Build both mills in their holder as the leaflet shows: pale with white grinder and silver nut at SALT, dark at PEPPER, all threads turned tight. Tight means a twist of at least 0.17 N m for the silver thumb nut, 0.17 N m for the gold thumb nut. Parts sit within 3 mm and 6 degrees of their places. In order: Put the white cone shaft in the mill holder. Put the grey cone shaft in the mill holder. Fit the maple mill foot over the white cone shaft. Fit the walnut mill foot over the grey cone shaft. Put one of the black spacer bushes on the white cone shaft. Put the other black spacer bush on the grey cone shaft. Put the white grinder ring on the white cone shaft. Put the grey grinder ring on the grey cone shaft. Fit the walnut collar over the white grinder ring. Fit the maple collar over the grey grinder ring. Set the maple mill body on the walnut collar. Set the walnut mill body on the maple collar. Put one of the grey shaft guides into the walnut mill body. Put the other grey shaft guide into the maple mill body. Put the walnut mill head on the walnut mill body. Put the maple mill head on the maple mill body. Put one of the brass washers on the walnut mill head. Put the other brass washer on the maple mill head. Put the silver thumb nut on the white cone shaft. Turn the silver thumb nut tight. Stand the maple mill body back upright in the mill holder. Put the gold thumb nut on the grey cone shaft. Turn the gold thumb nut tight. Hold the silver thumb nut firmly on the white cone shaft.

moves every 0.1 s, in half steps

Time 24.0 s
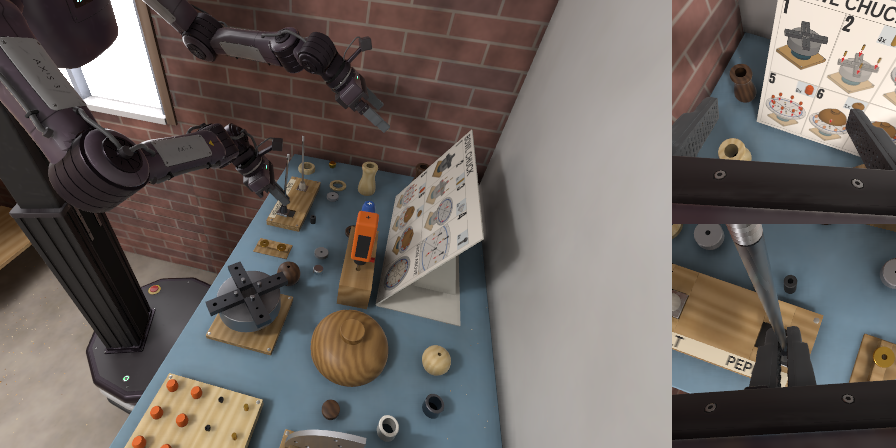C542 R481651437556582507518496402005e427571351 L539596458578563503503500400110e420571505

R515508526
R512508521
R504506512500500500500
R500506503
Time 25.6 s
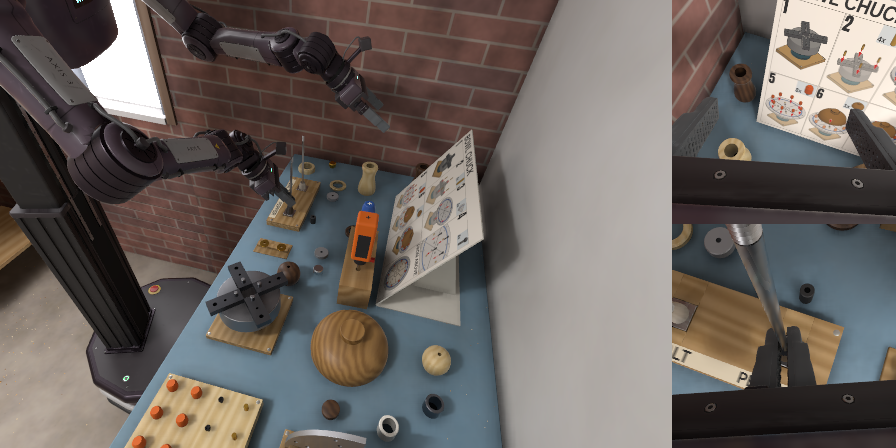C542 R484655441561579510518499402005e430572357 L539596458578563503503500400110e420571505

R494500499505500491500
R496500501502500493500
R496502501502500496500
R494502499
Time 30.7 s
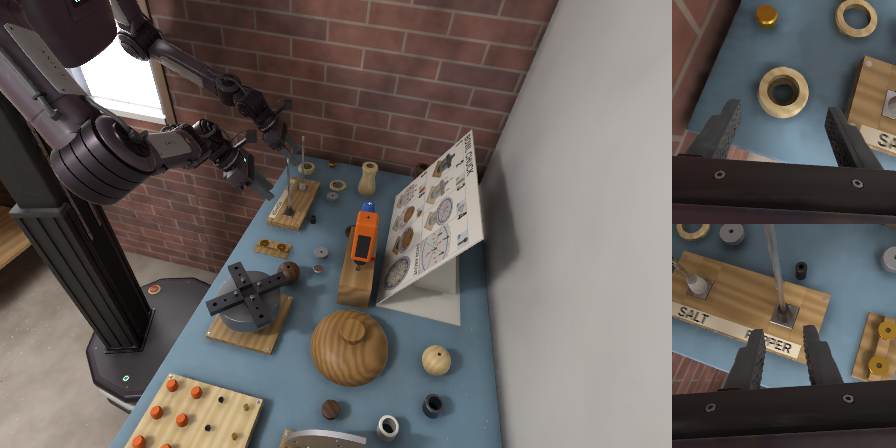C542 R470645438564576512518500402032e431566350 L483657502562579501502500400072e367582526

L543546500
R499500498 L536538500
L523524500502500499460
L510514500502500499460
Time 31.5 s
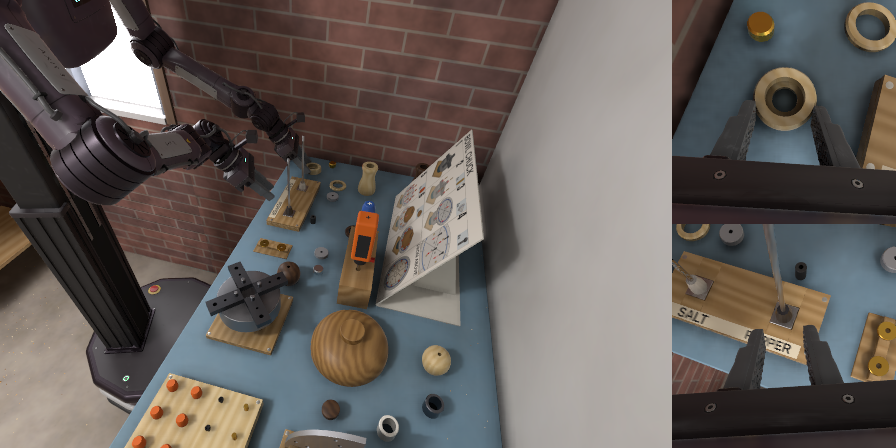C542 R470645438564576512518500402032e431566350 L491665502562579502502500400047e377585521

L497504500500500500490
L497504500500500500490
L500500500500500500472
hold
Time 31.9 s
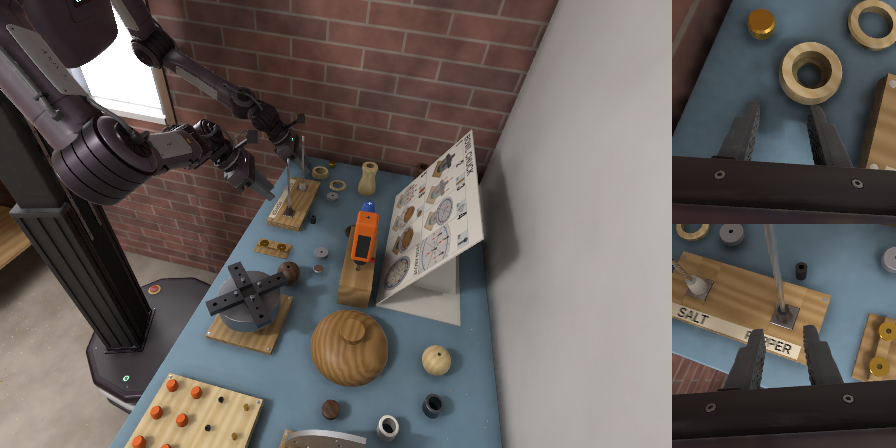C542 R470645438564576512518500402032e431566350 L491666502562579502502500400039e377585520

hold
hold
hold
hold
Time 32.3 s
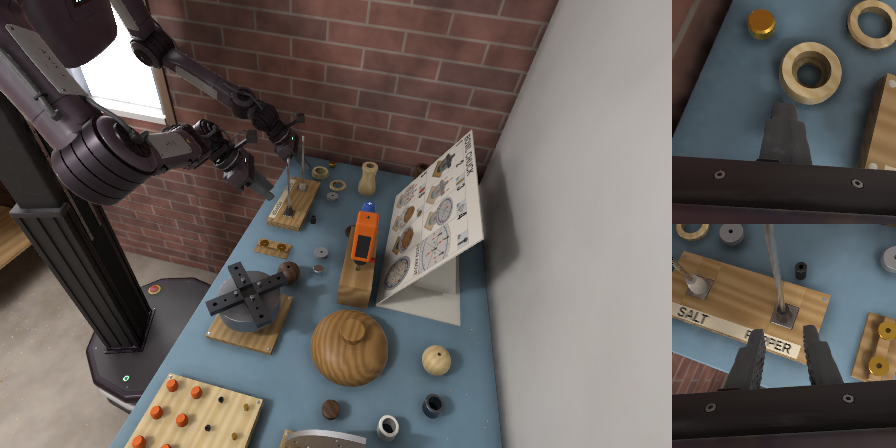C542 R470645438564576512518500402032e431566350 L491666502562579502502500400000e377585521

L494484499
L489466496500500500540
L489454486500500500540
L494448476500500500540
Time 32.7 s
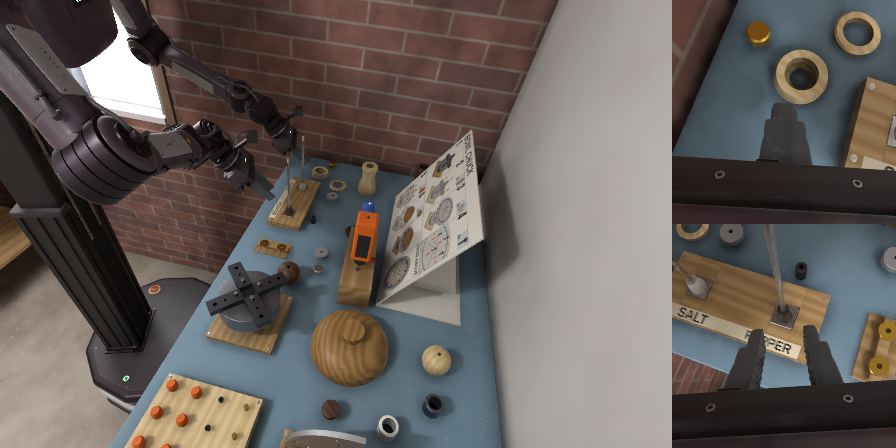C542 R470645438564576512518500402032e431566350 L490658500562579501502500400000e374584522

L499454476500500500540
L500468477500498500540
L500482487500500500540
L499494496500500500540
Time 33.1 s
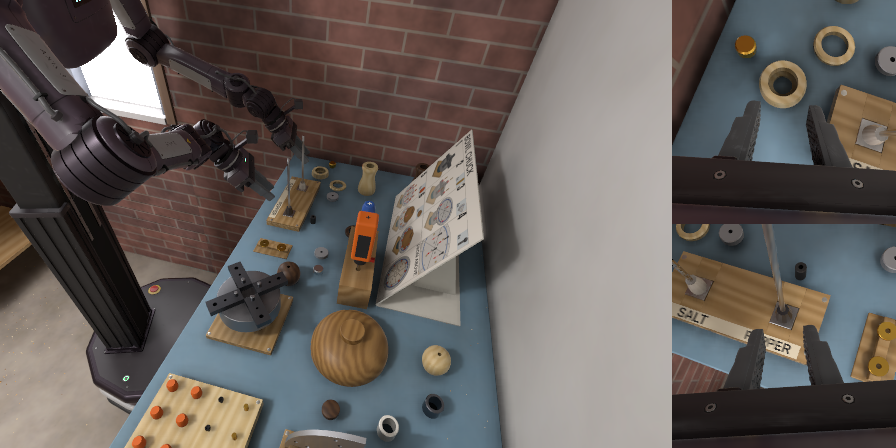C542 R470645438564576512518500402032e431566350 L490652496562579502502500400047e373584522

L498498501500500500533
hold
hold
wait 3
L499500498
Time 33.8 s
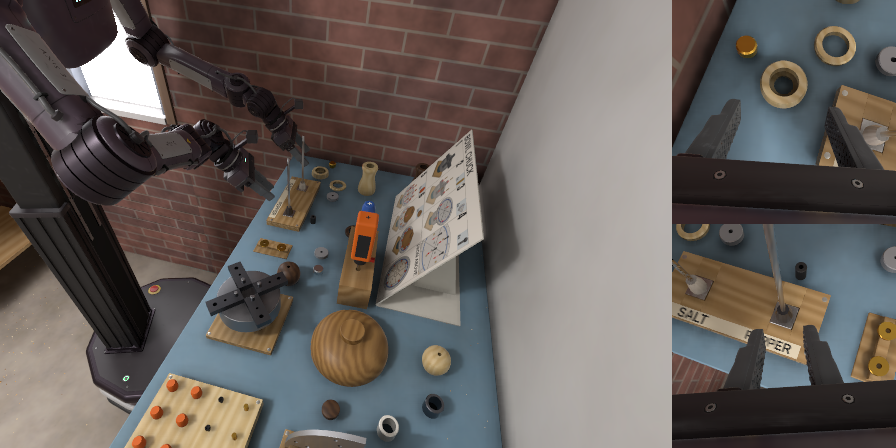C542 R470645438564576512518500402032e431566350 L490652496561579502502500400072e373584522

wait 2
L499498498
hold
L500502497
L512512499
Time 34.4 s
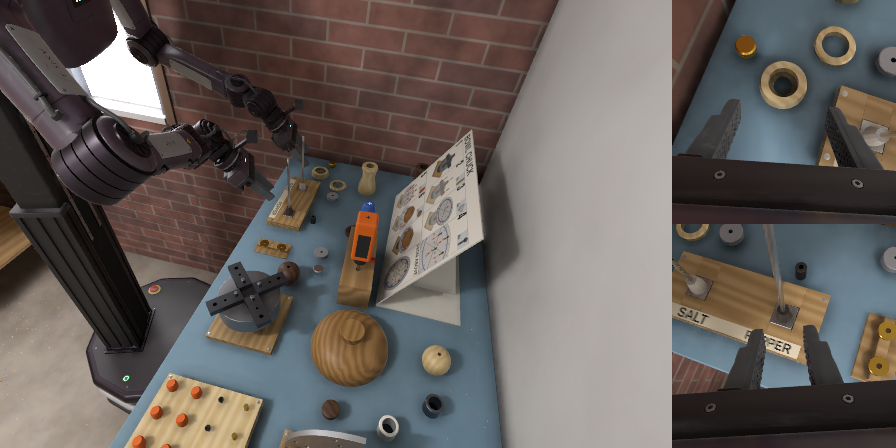C542 R470645438564576512518500402032e431566350 L490653496561579502502500400072e374585522

L526526500
L537540499
L543546500
L536536500
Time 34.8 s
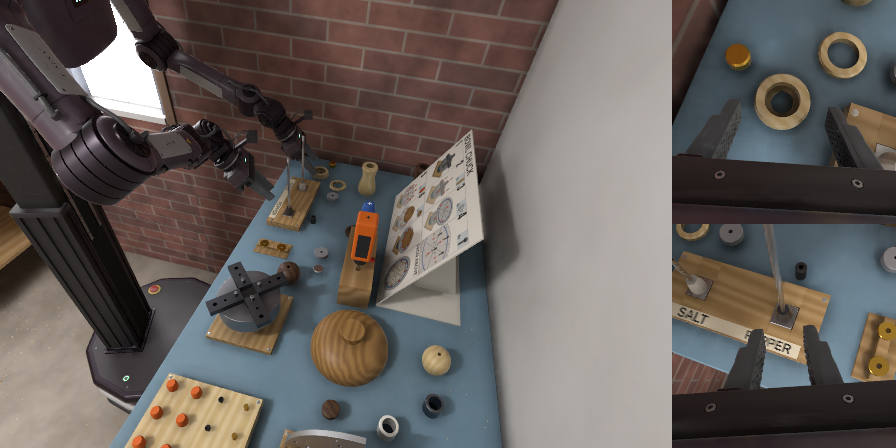C542 R470645438564576512518500402032e431566350 L498661496561579502502500400072e383586517

L523524500500500500494
L511514501
L504508499
L502502499500500500494
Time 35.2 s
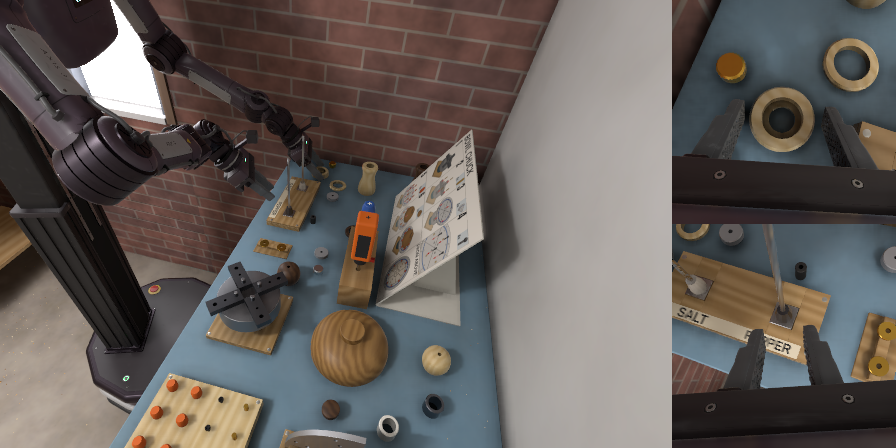C542 R470645438564576512518500402032e431566350 L502666496561579501502500400066e388586514

L500498500
L498498501500500500494
hold
L497500500500500500494
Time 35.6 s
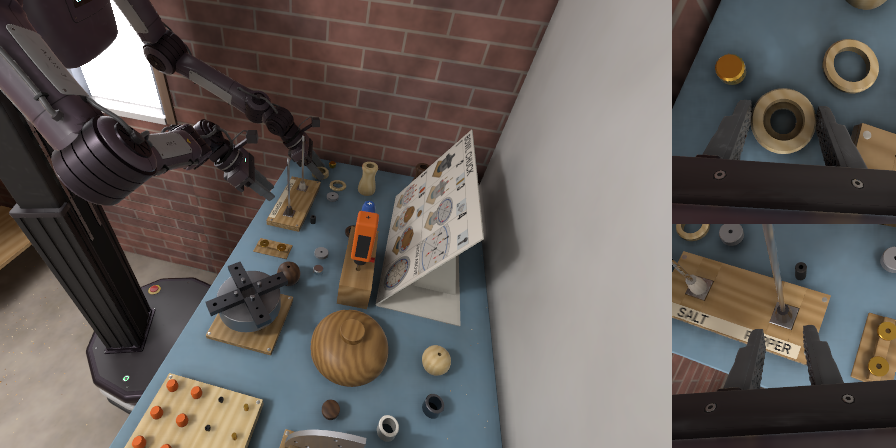C542 R470645438564576512518500402032e431566350 L503666496561579501502500400055e388586514

hold
L497498500500500500494
hold
hold
L497480500
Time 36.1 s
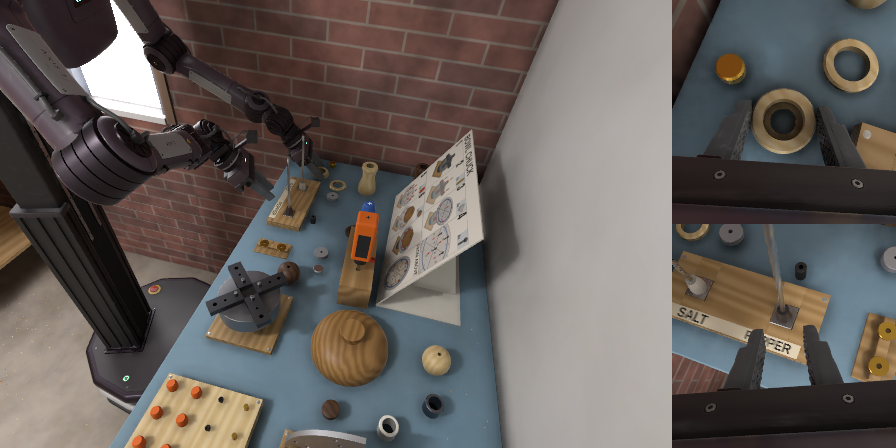C542 R470645438564576512518500402032e431566350 L502665496561579501502500400054e388586514

L498458497
L493434488502506499500
L487418477500512500500
L485408471499516498500e484492525
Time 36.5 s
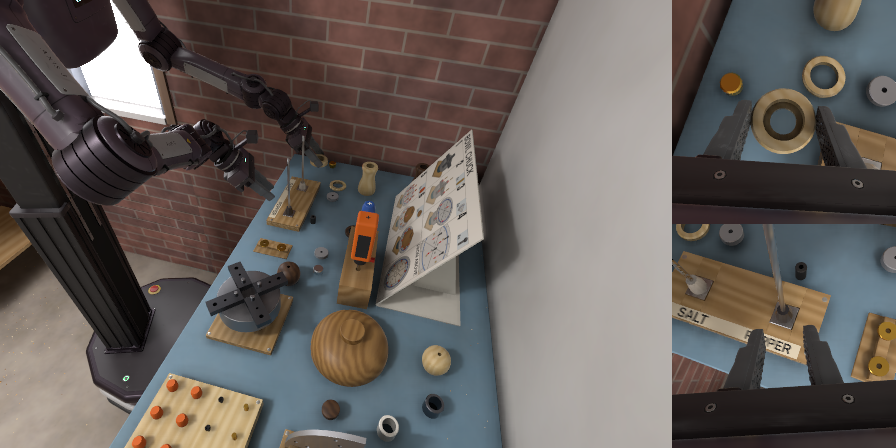C542 R470645438564576512518500402032e431566350 L501650493562579498496500400054e383585518

L484402467500518500500e489492521
L484398467500520500500e494496512
L485398464500520500500
L482400461500520500500
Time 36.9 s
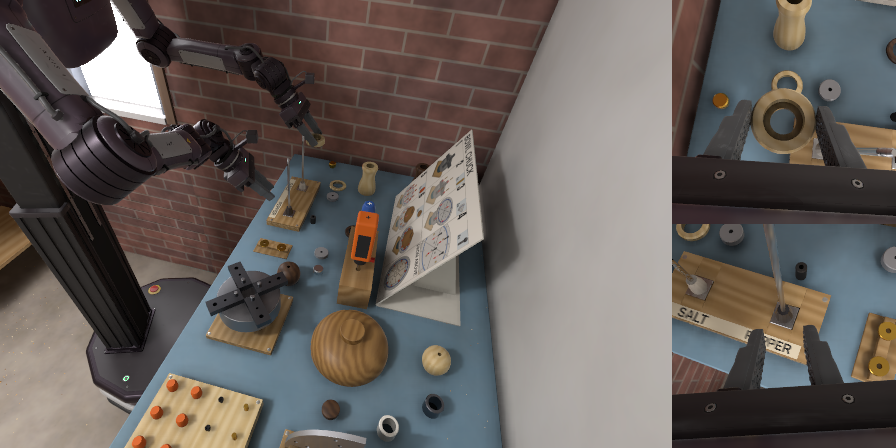C542 R470645438564576512518500402032e431566350 L497628485561579489481500402054e380584522

L480402455498524501500
L475422448498528501500
L472444441500532500500
L474468444500532500500
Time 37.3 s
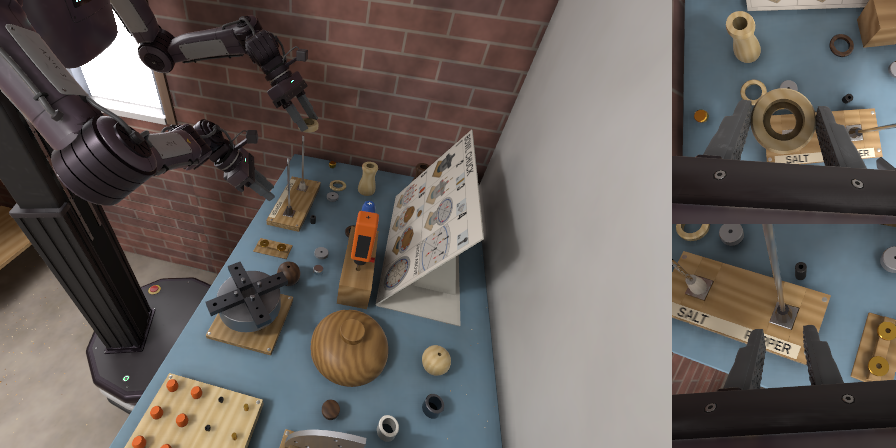C542 R470645438564576512518500402032e431566350 L492612474557578476460501408054e383586516

L477484454500526500500
L486492473498514501500
hold
hold
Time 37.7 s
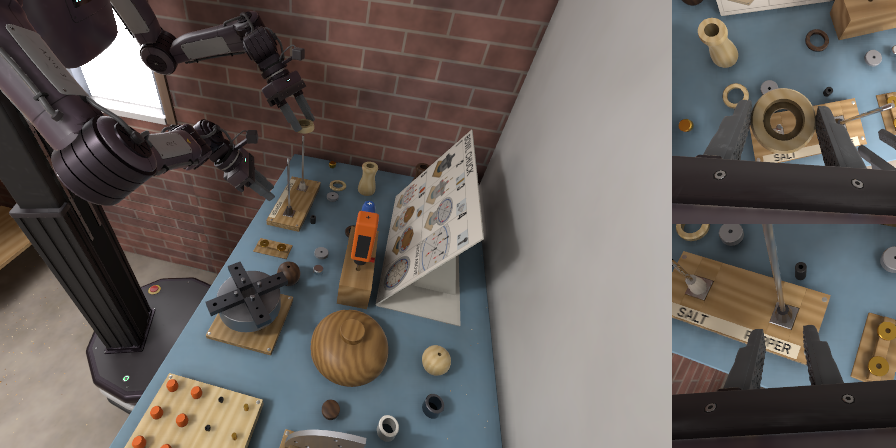C542 R470645438564576512518500402032e431566350 L490611469554579470452500412054e385586514

hold
L497516502
L498536504502500499500
L497558502
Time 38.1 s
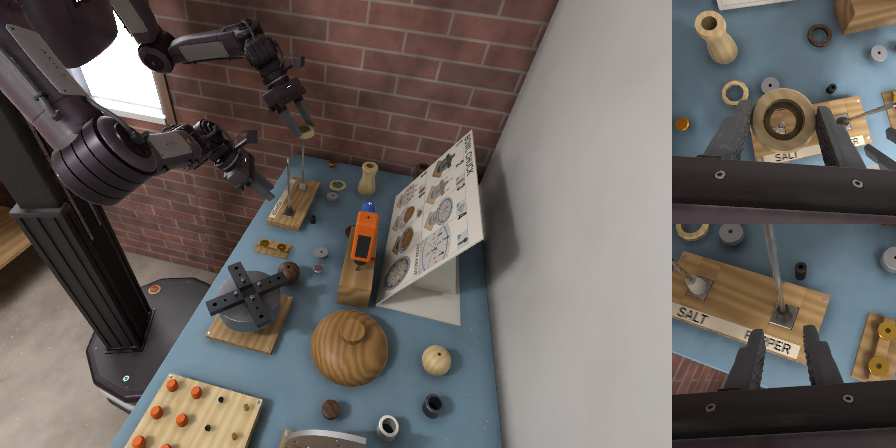C542 R470645438564576512518500402032e431566350 L490617470554579471452500412054e383586516

L498576501500500500500
L497586500
L497590500
L497590500
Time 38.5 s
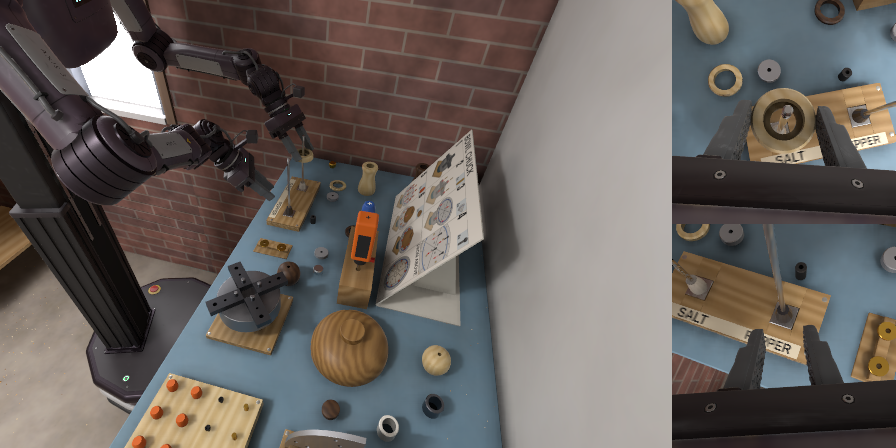C542 R470645438564576512518500402032e431566350 L490637470554579471452500412054e379586518

L497588500
L497584500
L497576500
L499556498
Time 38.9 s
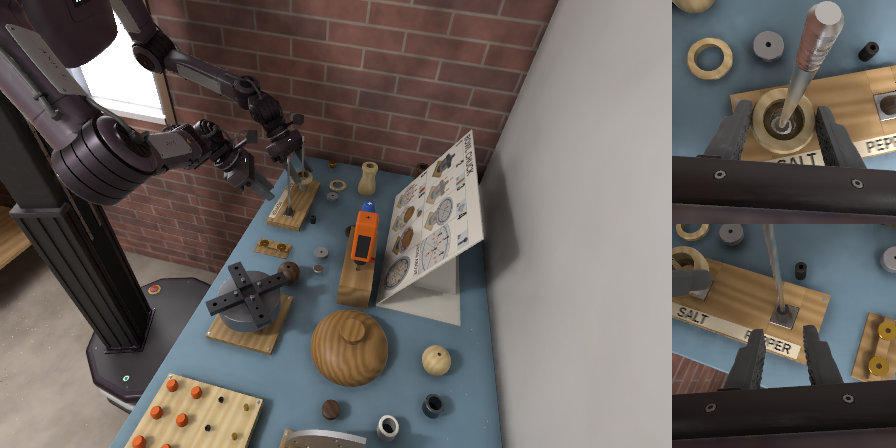C542 R470645438564576512518500402032e431566350 L490655470554579471452500412054e379586516

L497536500
L497522500
L497516500
L499512498
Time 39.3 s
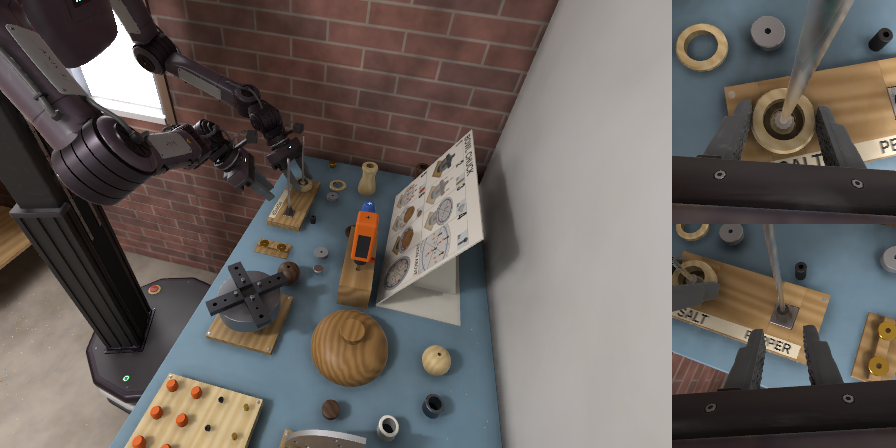C542 R470645438564576512518500402032e431566350 L490660470554579471452500412054e380587515

L499512498
hold
hold
L500500500500500500518
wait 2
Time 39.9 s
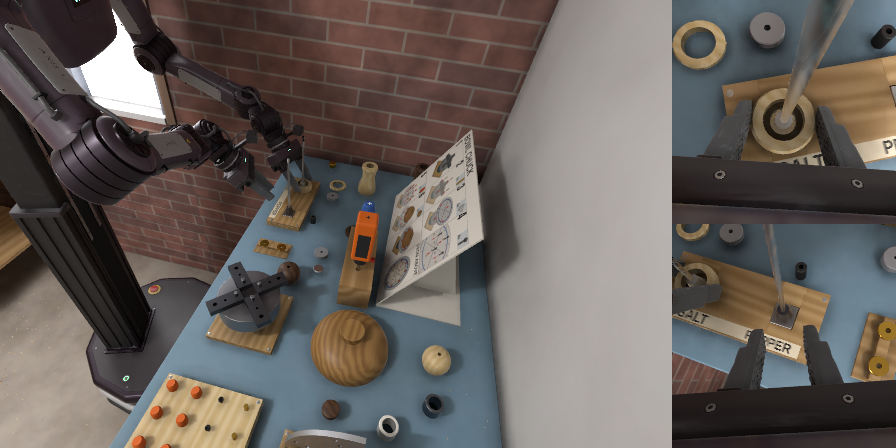C542 R470645438564576512518500402032e431566350 L490661470554579471452500412054e381587514

hold
hold
L497498500
R496498495500500500540 L493496501
